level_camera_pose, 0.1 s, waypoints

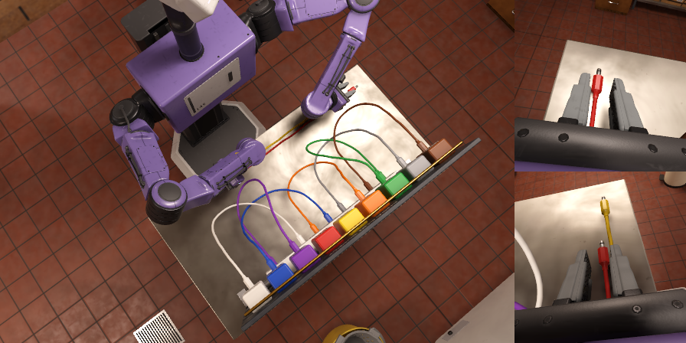R -163 1281 210, -65 57 -50, -61 0 79, 26. L 313 1283 571, 65 57 50, 61 0 -79, 26. Base. Camera 1345, -1 98 21, 100 1 0
R459820302435557450439500579026 L578821393565557550561500421026 B500500500

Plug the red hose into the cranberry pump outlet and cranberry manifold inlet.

L578821393565557550561501421026 B501500500
